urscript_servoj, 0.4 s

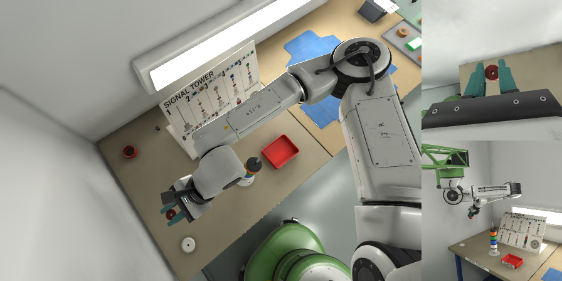R joints 51 92 -108 126 -94 30 -8, 666 205 270, 12 70 -71, 99 -17 0, 26. Torso joints 497. Base. Camera 602 138 860, 22 -25 -94, -70 -72 2
servoj([0.8847, 1.5993, -1.8870, 2.2028, -1.6385, 0.5204, -0.1340])
rq_move(185)
set_torso([0.497])
set_base([0.000, 0.000, 0.0000])

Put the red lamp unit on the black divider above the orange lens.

servoj([1.0825, 1.6303, -1.8983, 2.2871, -1.5725, 0.5131, -0.2328])
rq_move(198)
